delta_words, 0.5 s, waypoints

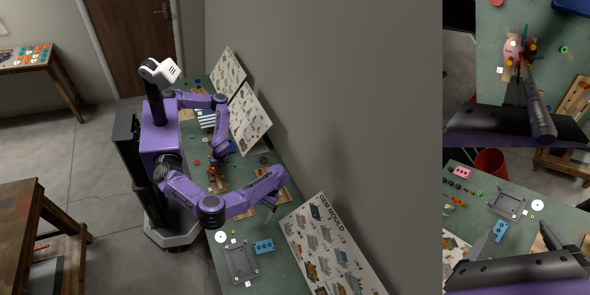R 195 967 406, -33 83 -45, -80 0 60, 94. L 27 1034 683, 0 100 -1, 95 0 32, 4. Base. Camera 1171, 3 78 63, 100 -4 0

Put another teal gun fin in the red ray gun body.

R right 0 L left 8 down 6 away 7 cw 1 close 4
